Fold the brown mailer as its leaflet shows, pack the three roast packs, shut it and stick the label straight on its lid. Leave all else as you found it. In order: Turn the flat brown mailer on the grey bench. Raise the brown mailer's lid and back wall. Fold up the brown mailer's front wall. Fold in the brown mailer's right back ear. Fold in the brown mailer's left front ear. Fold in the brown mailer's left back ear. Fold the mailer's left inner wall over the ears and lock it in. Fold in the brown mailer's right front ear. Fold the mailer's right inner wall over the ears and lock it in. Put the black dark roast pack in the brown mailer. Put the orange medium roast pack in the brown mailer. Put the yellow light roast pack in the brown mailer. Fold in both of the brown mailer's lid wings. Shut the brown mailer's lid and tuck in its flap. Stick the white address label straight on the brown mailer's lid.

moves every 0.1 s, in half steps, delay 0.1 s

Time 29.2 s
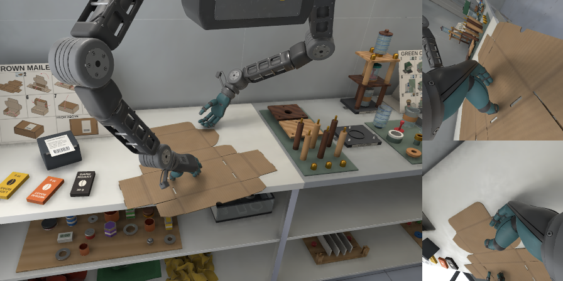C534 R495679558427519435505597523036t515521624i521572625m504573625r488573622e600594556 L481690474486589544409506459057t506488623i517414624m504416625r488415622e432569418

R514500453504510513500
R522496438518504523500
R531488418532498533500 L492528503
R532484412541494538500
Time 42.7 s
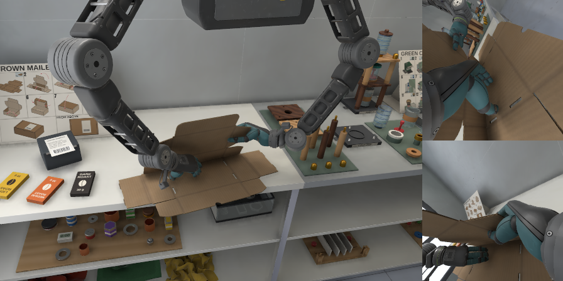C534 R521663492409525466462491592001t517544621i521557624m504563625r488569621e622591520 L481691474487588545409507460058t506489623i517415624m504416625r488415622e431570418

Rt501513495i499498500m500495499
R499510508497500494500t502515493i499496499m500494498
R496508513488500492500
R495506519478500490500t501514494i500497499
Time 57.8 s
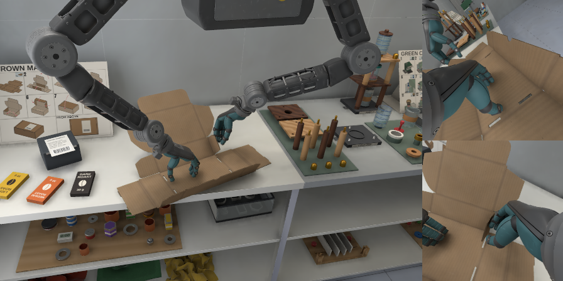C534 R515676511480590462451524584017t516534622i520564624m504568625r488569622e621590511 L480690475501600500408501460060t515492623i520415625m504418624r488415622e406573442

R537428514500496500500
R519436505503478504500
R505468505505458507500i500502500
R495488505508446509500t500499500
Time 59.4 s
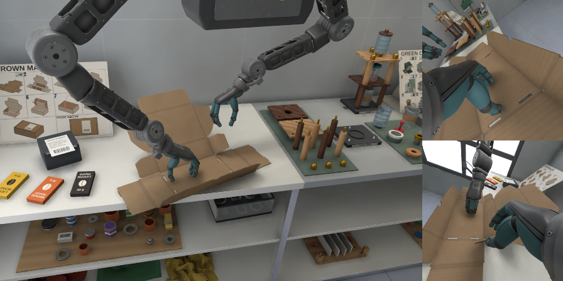C534 R516661517504595470402498479028t515525624i521568625m504569626r488569622e614579570 L480690475501600500408501460060t515492623i520416625m504418624r488415622e406573442

R490498504506442511500
R492498501506444509500
R494504503508446509500
R498520500505462505500
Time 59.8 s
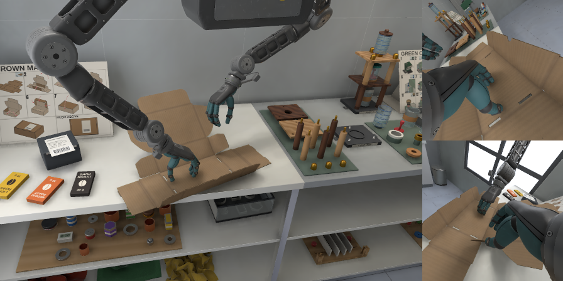C534 R514660518507597478419493442028t515525624i521568625m504569626r488569622e597573585 L480690475501600500408501460060t515492623i520415625m504418624r488415622e406573442

R499534496502482502500
R501528494500496500500
hold
hold
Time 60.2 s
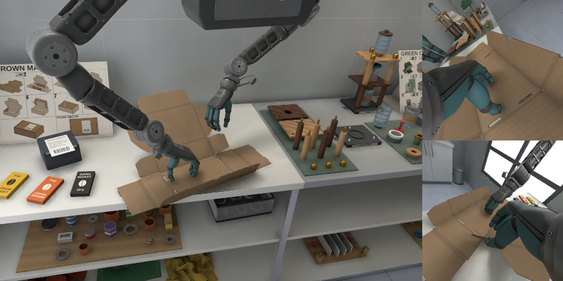C534 R513665518508598482430493429028t515525624i521568625m504569626r488569622e588573588 L480690475501600500408501460060t515492623i520415625m504418624r488415622e406573442

hold
R506522499496496503500t500505500i500496500m500495500r499495500
R508542497493492507500
R505550495i500496500m500494500r500494500
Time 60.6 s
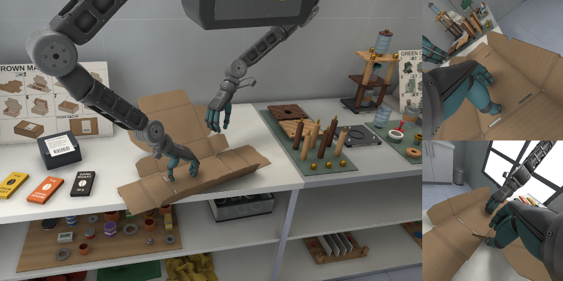C534 R513668518507598480432491428024t515528624i521566625m504566626r487566622e587573588 L480690475501600500408501460060t515492623i520415625m504418624r488415622e406573442

R505544493t500504500i500496500m500494500r500494500e484520487
R503538493i500496500m500494500r500494500e488516488
R505530495t500504500i500496500m500494499r500494500e492514489
R503520495t500504500i500496500m500494499r500494500
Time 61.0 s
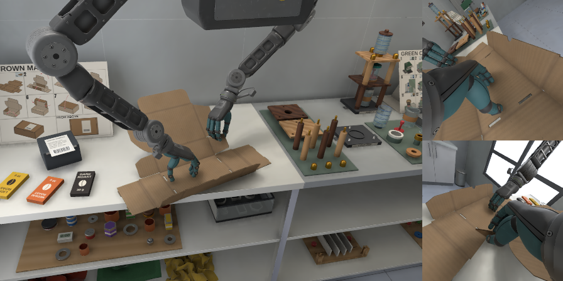C534 R514677516506598479433488427011t515533624i521561625m504558625r487558622e584578585 L480690475501600500408501460060t515492623i520415625m504418624r488415622e406573442

R504512497t500504500i500496500m500495500r500494500
Rt500504500i500495500m500496500r500497500
R504502497502500500500t500499500i500495500m500496500r500500499
R507500491510502498500i500495500m499500500e500502498
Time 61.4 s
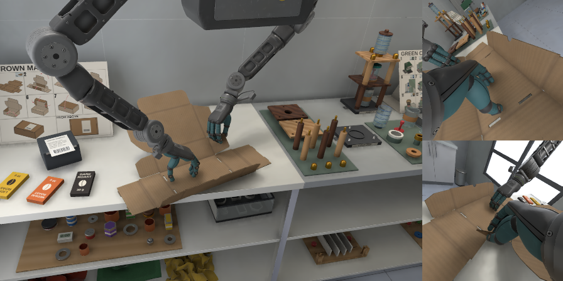C534 R514678516505598479433488427005t515535625i521556625m504553625r487554622e584578584 L480690475501600500408501460060t515492623i520415625m504418624r488415622e406573442

R507500481515504495500t500503500i500496500r500499499
R506498475519506495500t502515496i499495498m500497499
R504498473526510496500t503525491i499491495m501493497r501498499
R504502473530514497500t504529487i499487493m501490495r501496498
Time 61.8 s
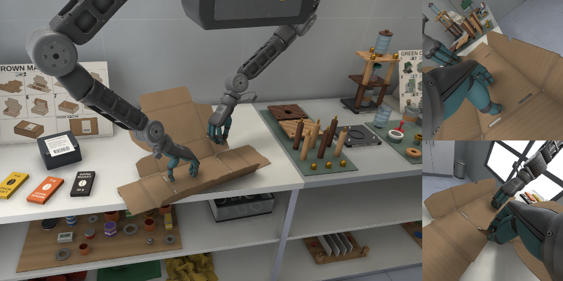C534 R514678513508599490431498428000t515537624i521552625m504553626r487554621e585581582 L480690475501600500408501460060t515492623i520415625m504418624r488415622e406573442

R503504469530516499500i499486493m501489494
R503506471530518499500i498485493m501489494
R503508471528518499500
R504512473527520502500r500499500
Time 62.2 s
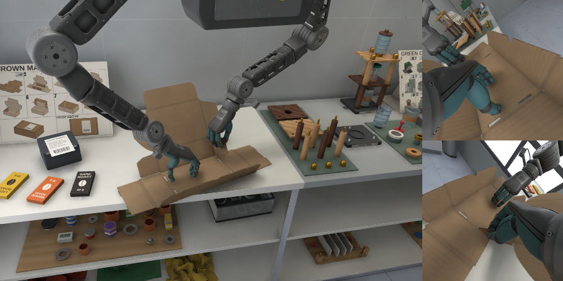C534 R515679507509599509423513437000t515539624i519552624m505552625r488552620e595590568 L480690475501600500408501460060t514491623i520415625m504417624r488415622e406573442

R502514475525522504500
R504516475523522504500
R502518477521522507500 L493520497
R503518481520520509500 L494514501500500500500
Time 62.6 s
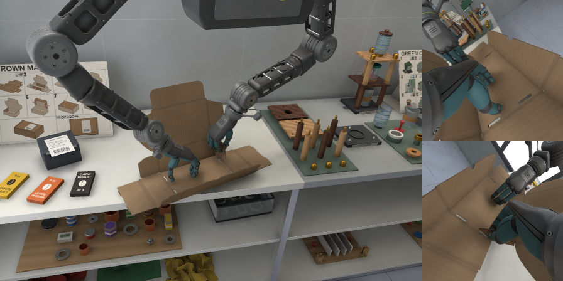C534 R515681503509597524415520452000t514539624i518552624m505552625r488552620e599596553 L480690475501600500408501460060t514491623i520415625m504417624r488415622e406573442

R505514507513514506500 L497514521
R509508539 L503514544
R514506573 L508514572502498502500
R519506588500498498500e516474558 L512514583
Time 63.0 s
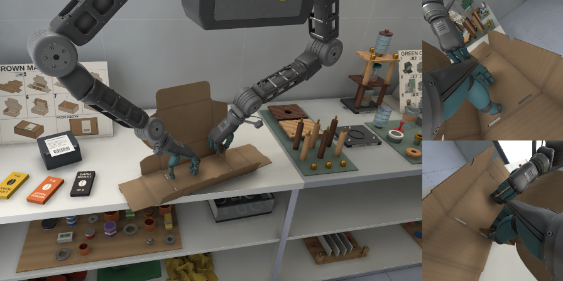C534 R515682505507595531410520460000t514539624i518552624m505552624r488552620e602597547 L481690480501600500408501460060t515491624i521415625m504417625r488415622e406574445

R519506590500496498500 L514514585500498500500
R518506592 L513514587500498500500e512536545
R518504592 L515514587
R519504590500498498500t504526488i502484492m500491496 L516514584
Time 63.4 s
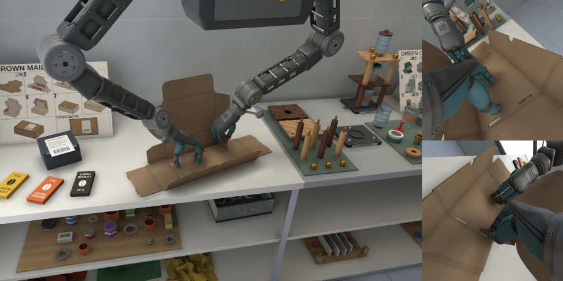C534 R518683523507595531411520459000t514539624i518552624m505552624r488552620e606592557 L484690497501600500409501459060t514491624i521415625m504417625r488415622e407579452

R520506592 L515514587500498500500
R517506588 L512514583
R517506576498498500500i500485493 L512514571500498502500
R513506563 L510514557
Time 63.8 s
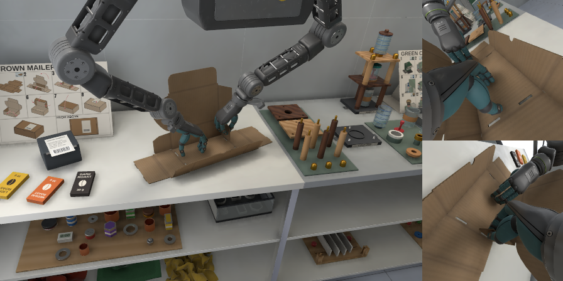C534 R521683540507595531411520458000t515539624i520551624m505551624r488552620e609585566 L487690514501600499409501458060t514492624i521416625m504417625r488415622e409585461

R510508537t502527488i498487494 L504514534
R504510513t502528487i494492496
R502512502
R502514502t504527487i498487494
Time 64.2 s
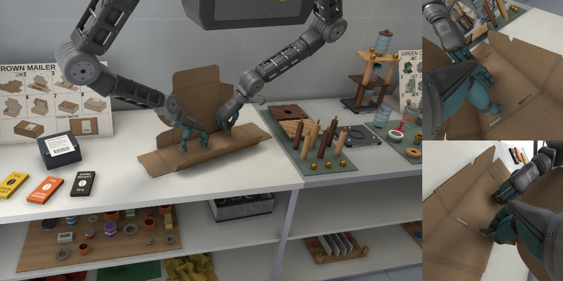C534 R523683546506595531412519457000t514539624i521552624m504551624r488552620e610582570 L489690520501600500410501457060t515491624i521415625m504417625r488415622e411588466

L497514496500500500500
R503508504500500498500
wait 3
R504506499 L500508498
R504508497 L500498500
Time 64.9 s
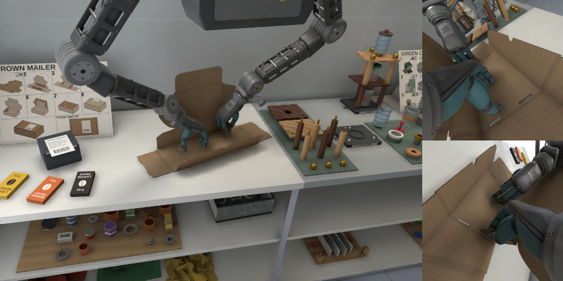C534 R523684546506595531412520457000t514539624i521551624m504551624r488552620e610583569 L488690520501600500410501457060t515491624i521415625m504417625r488415622e411588466

R504516497 L500482500
R502522498 L500464498499496496500
R502518500 L496452490501482482500t500501500
L493450481503466467500
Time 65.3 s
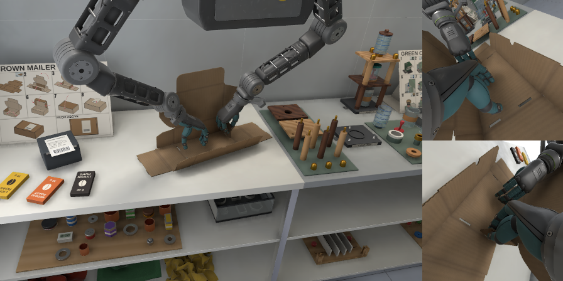C534 R523685545506595531412520457000t514538624i521551624m505550624r488552620e610583569 L489686521502600500410501456059t515490624i521416625m504416625r488415622e410586465

L494456477499460460500
R504516501 L497464482497464460500
R504516501 L494470487495466460500e449458557
L488470480493462457500e455462556
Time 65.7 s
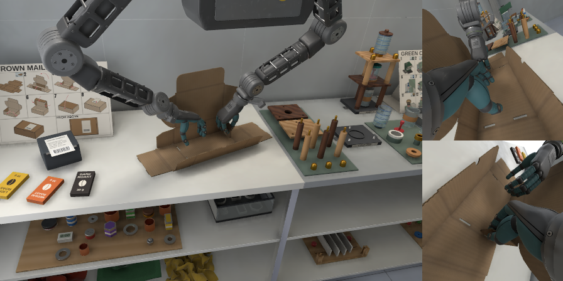C534 R523685545506595531412520457000t514538624i521550624m505550623r488552620e610583569 L489677517526596503426522437060t515491624i521416625m504416625r488415622e402578462

L491466469487456449500e471472531
L493470461484452452500e489486496
L498476454483452460500e503496469
L503486447486450474500e514502449
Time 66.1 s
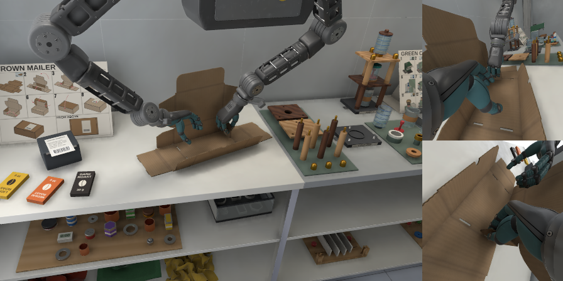C534 R523685545506595531412520458000t514538624i521550624m505550623r488552620e609583568 L488669511556582509463535414060t515491624i521416625m504416625r488415622e395572466

L505492444487450486500
L507494442492452499500
L507494442496452511500
L508494440500452522500
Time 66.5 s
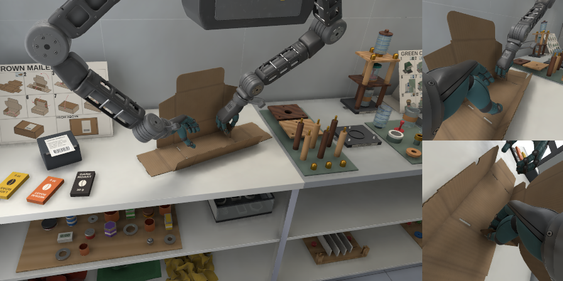C534 R523685545506595531412520457000t514538624i521550624m505549623r488552620e609583568 L489667501557579523497530405060t515491624i521416625m504416625r488415622e400573454

L508496440503452532500
L499510445506456537500
L490526453511464539500
L479540471511478539500e556538483
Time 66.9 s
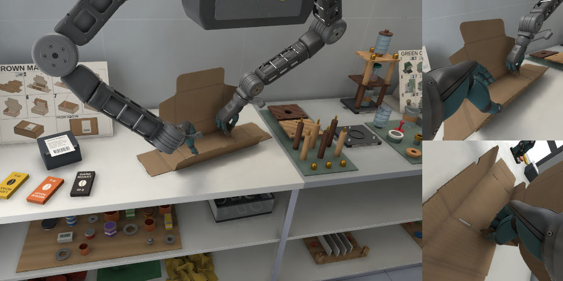C534 R523685545506595531412520457000t514538624i521550624m505549623r488552620e609583569 L489668491533587538518533408060t515491624i521416625m504416625r488415622e409577444

L477544486510492533500
L479532497506498521500
hold
hold
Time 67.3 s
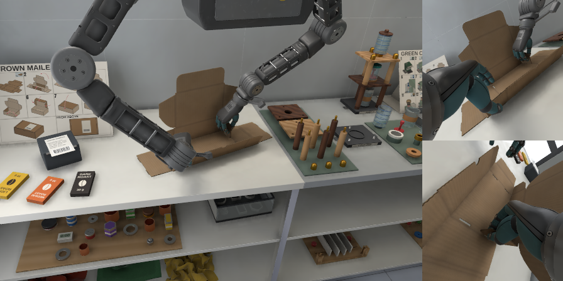C534 R523685545506595531412520457000t514538624i521550624m505549623r488552620e609583568 L484676487509588546519544412060t515491624i521416625m504416625r488415622e417583442

hold
L486516514500504500500
L474528529500506500500
L467518536
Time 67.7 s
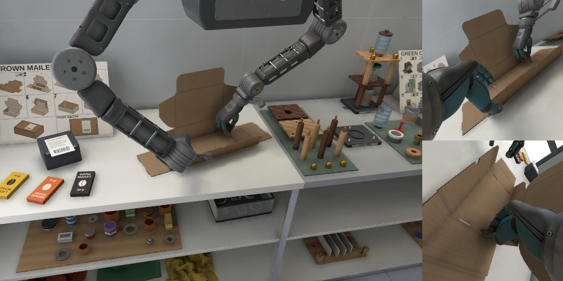C534 R523685545506595531412520458000t514538624i521550624m505550623r488552620e609583569 L483677488509588546518544412060t515491624i521416625m504416625r488415622e417583443

L475496531
L481482532
L489478540t500499501
L500478547
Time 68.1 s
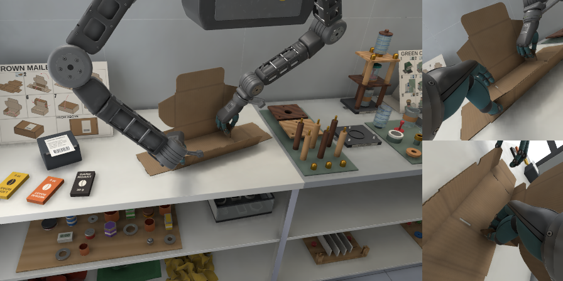C534 R523685545506595531412519458000t514537624i521550624m505549623r488552620e609583568 L477678495510588546516544412061t515493624i521416625m504416625r488415622e414582445

L511482551498500500500t501496501
L523492553492502501500t502495500e499510518
L533500551483502505500t503495500
L538510544475502506500t503495500
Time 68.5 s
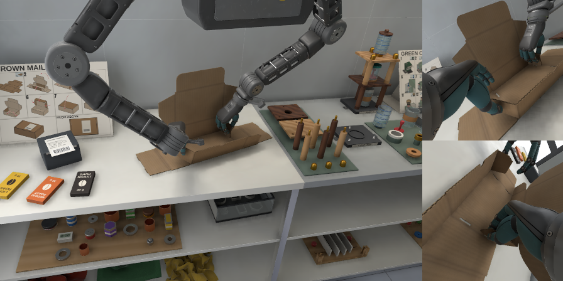C534 R523685545506595531412520458000t514537624i521550624m505549623r488552620e609583568 L479674505509590543515542410062t513493625i521416625m504416625r488415622e412582447

L536516534473502507500
L528516524477502506500
L520510513482502503500
L511506502t502499500
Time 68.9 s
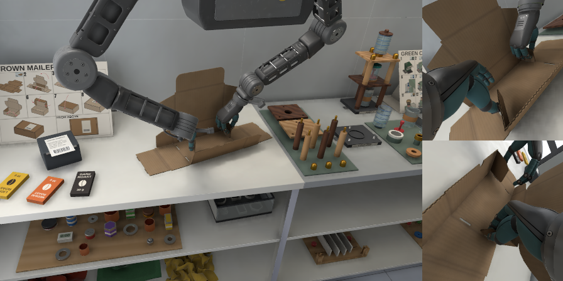C534 R523685545506595531412520458000t514538624i521550624m505549623r488552620e609583568 L485677512505596527513527404058t514489625i521416625m504416625r488415622e415586450

L502504500496500501500
L500502498t502500500
Lt502501500
L498498498502500500500t501494500i500506500m500506500r500506500
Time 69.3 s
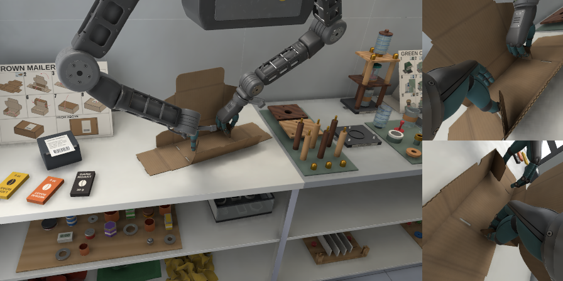C534 R523685545506595531412520458000t514538624i521550624m505549623r488552620e609583568 L487678512505597523512522403057t515488625i521416625m504416625r488415622e416586450

L489494494510500498500t500488500i500512500m500512500r500512500
L475490484517500495500i500512500m500512500r500512500
L454488469525498494500t500490500i500512500m500511500r500512500
L438486458529498491500t500497500i500502500m500501500r500506500
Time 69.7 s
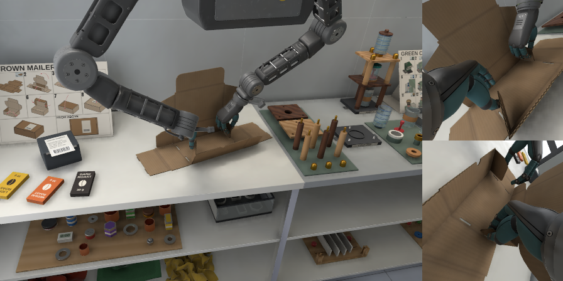C534 R523685545506595531412519458000t514538624i521550624m505549623r488552620e609583568 L484677511506596529512528405038t515479625i521426625m504427625r488425622e414585449

L430492455520496486500t501487497i500507498m500503499r500505500
L427502464507492479500t502477493i500513496m500507498r500502500
L428510482493488473500t502478493i500514497m500508498e461464509
L432516493487486470500t499506502i500496502m500499501e460466513
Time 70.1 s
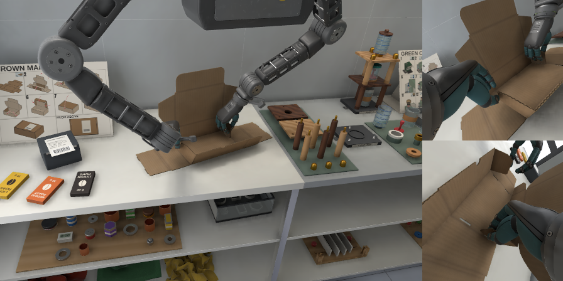C534 R523685545506595531412519458000t514538624i521550624m505549623r488552620e609583569 L471675504514590541518539410015t516465622i521437624m504433624r488433622e407577447

L433518501483486468500t498516505i500491503m500497502e462466515
L435518501480486467500
L437514511480486467500
L441512522480486467500
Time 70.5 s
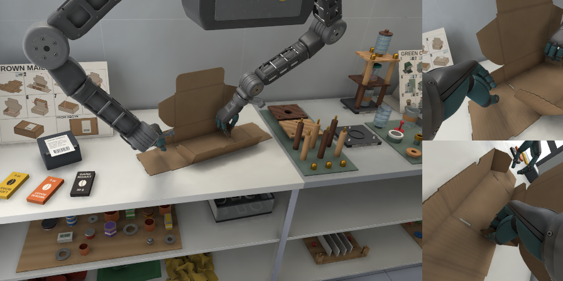C534 R523685545506595531412520458000t514538624i521550624m505549623r488552620e609583568 L458678503530589534534523409022t515470624i521434625m504433625r488433622e400570449

L447510533480486467500
L450510539481486469500
L459508543483486468500
L473506545483488470500
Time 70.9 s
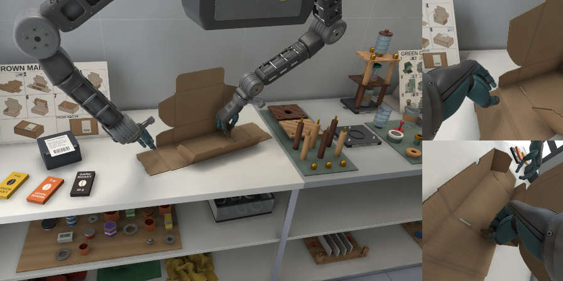C534 R523685545506595531412519458000t514538624i521550624m505549623r488552620e609583568 L448680509548584526546501411024t515472624i521434625m504433626r488433622e395565453

L513504555488492480500
L550504558494496491500
L569502525500496500500
L558502482503494508500
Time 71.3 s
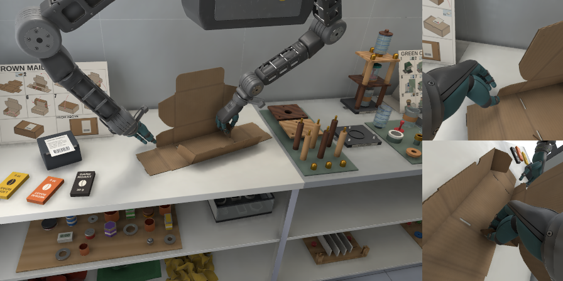C534 R523685545506595531412520458000t514537624i521550624m505549623r488552620e609583568 L450681520559578522550487414024t515472624i521434625m504433626r488433622e395567456

L547500456504492513500
L544500460507492515500
L544500470508492521500e527528489
L547500478507494527500i500501500
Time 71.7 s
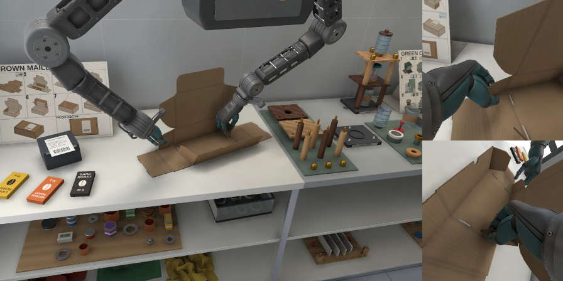C534 R523685545506595531412520457000t514537624i521550624m505549623r488552620e609583569 L460681515552581527555493417024t515472624i521433625m504433626r488433622e399572454

R504510501 L542498487507496529500i500502500
R502504502 L537498492505498528500
R498500502e493496509 L534500496505500530500
R499496504 L535498502507502529500i500502499
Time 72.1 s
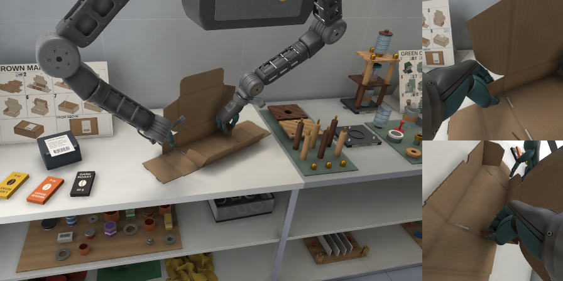C534 R523685545506595531412520457000t513537624i521549624m505550624r488552620e610583569 L467681512534588533558507419024t515472624i521433626m504433626r488433622e406579452

L534498507507502527500i500501500
Rt504529487i499487493m500494497r500499500 L528500508504502526500
L515500508i500499500
R500504498 L507500505501500506500
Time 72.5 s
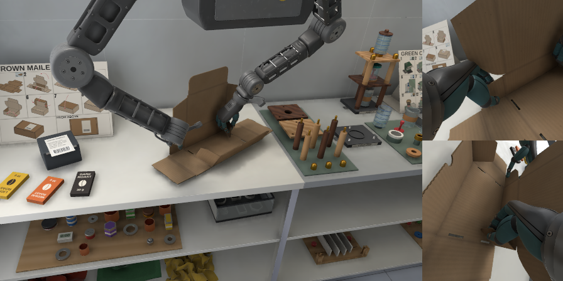C534 R523685546507595531412520458000t516537624i523551624m505549624r488551620e609582570 L473681513517592536554522419023t515472624i521434626m504433626r488433622e413585451

R501510496
R503516493t499530486m500497499r500499500
R503518493
R505520493
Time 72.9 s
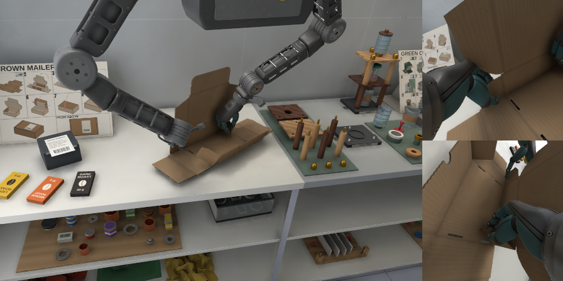C534 R523685546506595531411520458000t517536624i526549623m504547623r488551620e609583569 L473681513515592537554524419024t515472624i521434625m504433626r488433622e414585451

Rt502531486i494491496m501497498r500499500
hold
hold
Ri498490495r500499500
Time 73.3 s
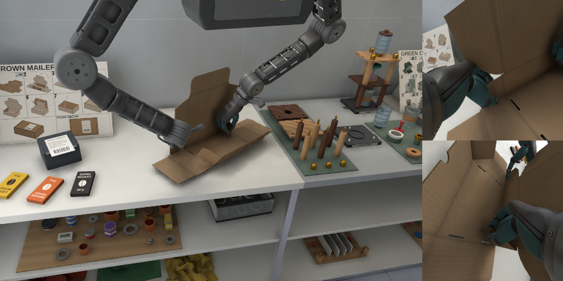C534 R523686546506595531412520458000t515536624i522549623m505547623r488549620e609583569 L473682513516591537554524419024t515472624i521434625m504433626r488433622e414586451

hold
hold
Rr501498500 L496500501498496488500
L488504500495490472500
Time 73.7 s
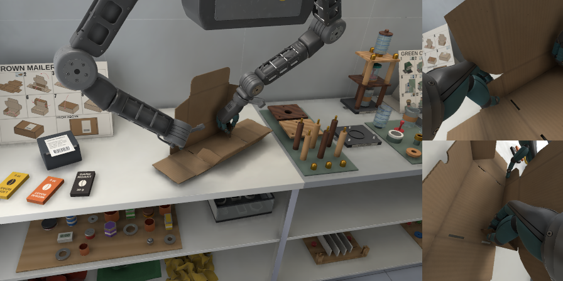C534 R523686546507595531412520458000t515536624i522549623m505547623r488548620e609583569 L473682513516591537554524419024t515472624i521434625m504433626r488433622e414586451

L481506497496486462500
L480506491495484458500
L486508488497486458500
L488506490497486460500
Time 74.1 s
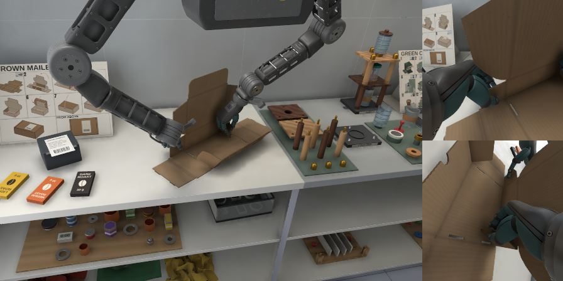C534 R523686545506595531412520458000t515536624i522549623m505548623r489547620e609583569 L471683512534586538564508424024t515472624i521434625m504433626r488433622e410582451

L493504493498490474500
hold
L500502498
hold
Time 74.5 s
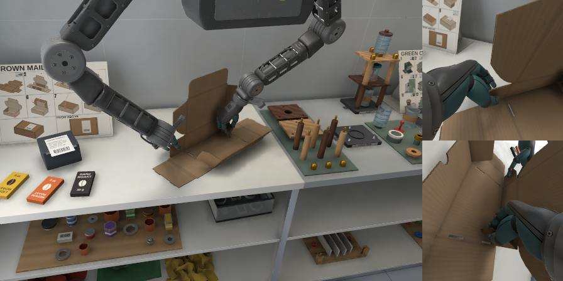C534 R523686545506595531412520458000t515536624i522549623m505548623r489547620e609583569 L470683511547579540570494428024t515472624i521434625m504433626r488433622e408580451

L499500496t500496500i500504500m500506500r500505500
L499496492498502500500
L500496488498502502500t500496500i500504500m500506499r500505500
Lt500496500i500504500m500506499r500505500e495498505
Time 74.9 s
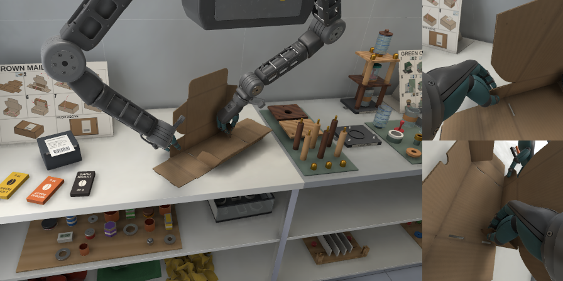C534 R523686545506595531412520458000t515536624i522549623m505548623r489547620e609583569 L470683511547579539569494428017t515470624i521437625m504438626r488437622e408580450

L501498496i500504500m500505500r500505500
R504510501 Lt500496500i500505500m500504500r500506500
R504506499 Lt500496500i500505500m500505500r500506500
R504504499 Lt500496500i500505500m500505500r500506500
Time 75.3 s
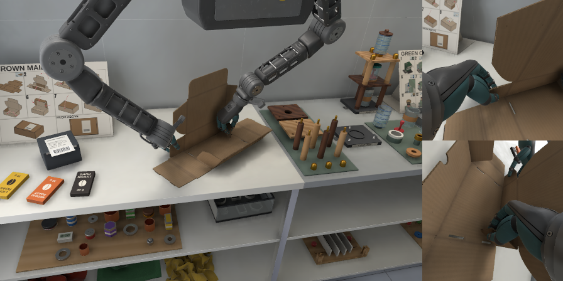C534 R523686545507595531412520458000t515537624i522550623m505548623r489547620e609583569 L470682510547580539569495428007t515465624i521442625m504444625r488444622e407579451

R502502500500500500500 Lt500496500i500505500m500504500
R500502500t503529487i497488494m499494497r500499499 L494500503498498500500t500501500i500505500m500501500
R498502500 L489500510498494500500t501489496i500505498m501502498r500504500
R496502503 L482500515498490500500t502478491i499509495m501505497
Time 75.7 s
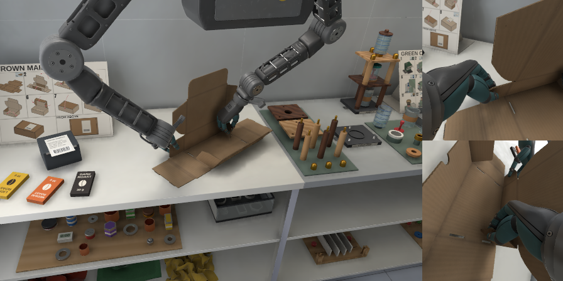C534 R523686545507595531412520458000t515537624i520550623m505549623r488547621e609583569 L470682510546580538569495428001t515464625i521447626m504448626r487448622e407579451

R497500505i503486494m501493496 L481500517500484500500t503470486i499513493m501508496r501505497
L479500518498478502500t503472487r501506497
R498502502 L481500517498470502500i499514493m500508496
L488500514496462503500
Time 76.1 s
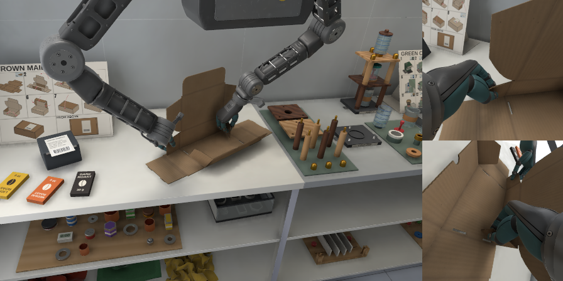C534 R522685546506595530412520457000t513537624i517550623m503549624r488548620e609583569 L466682513542580542576494436000t515461624i522449624m505448625r487449622e408580451

R498502500 L497500509496456501500i498513494
L509500503496450501500r502507497
L514500500496446501500
L522500498496444501500
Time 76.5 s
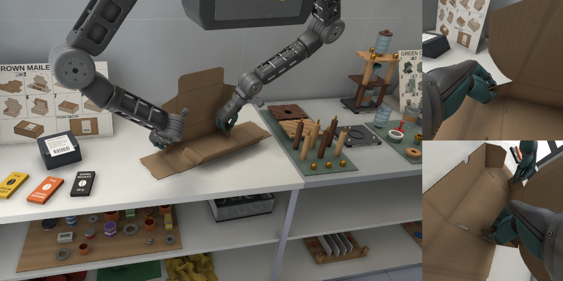C534 R522685545506595530412520457000t513537624i517550623m503549624r488548620e608583570 L464682516527582551592494460000t515461624i523449624m504449625r487449623e415585449

L528498499496444501500e575542500
L531498501496444501500e578540503
L529498503496444501500e582538506
Rt504528488i502486493m502492496r500499500 L529500505494444499500e585534508
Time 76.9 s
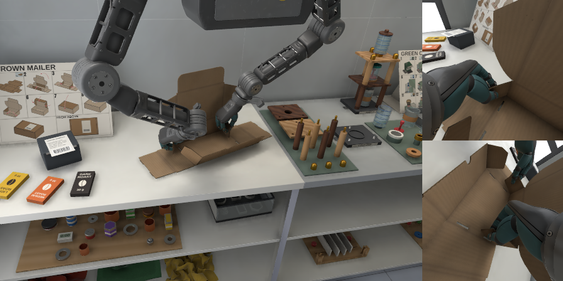C534 R522685545507595530412520457000t513537624i517550623m503549623r488548620e608583570 L468682516506583555600494499000t515461624i523449624m504449625r488449623e429593448

L528500510496444499500e584530514
L527498514496448499500
Rt501529487i497491496 L522498512496454499500e577518511
R502506498 L514502510498472498500e557508501
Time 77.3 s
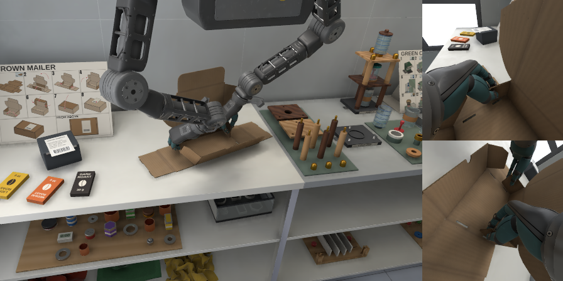C534 R522685546507595531412520458000t516536624i524548623m503548623r488547621e608583570 L473682517485585551593494537000t516461624i523449625m504449625r488450622e446599451

R501508496 L505504505e532502495
R501516496i498488494r500498499 Le511498494
R502520498 Lr501507496
hold
